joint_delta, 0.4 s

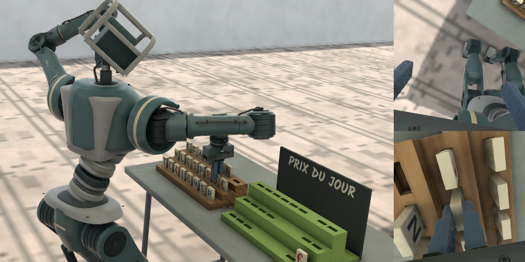R joints 97 51 -110 119 -93 75 -5, 388 -195 88, 0 1 -100, -95 30 0, 11. L joints 157 63 -107 115 137 -115 59, 268 277 434, 1 0 -100, 0 -100 0, 110. Torso joints 382. Base. Camera -1053 -1325 846, 72 62 -31, 66 -75 4

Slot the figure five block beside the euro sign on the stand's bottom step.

R548513539511561554489489 B500500500
